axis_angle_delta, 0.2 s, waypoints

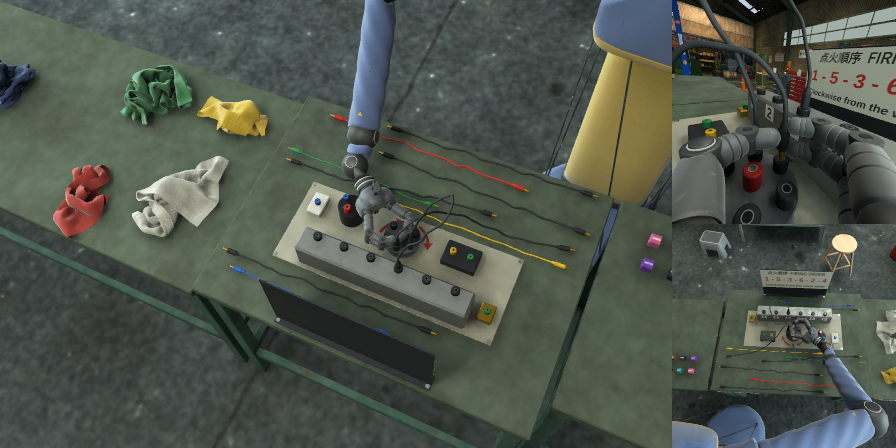R 790 -424 964, 57 82 -8, 82 -57 5, 6, tips 0 -16 158, 15 13 161, -15 14 160. Base. Camera 1499 -17 2623, -36 -31 -88, -50 86 -9

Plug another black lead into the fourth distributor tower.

position: -0.1 -0.1 -0.5; rotation: 0.78 0.62 0.09 0.1; gripper: 0.0; thumb: 0.0 0.9 -0.5; index: 0.0 -0.8 -0.4; middle: 0.0 -0.8 -0.4
base: 0.0 0.0 0.0
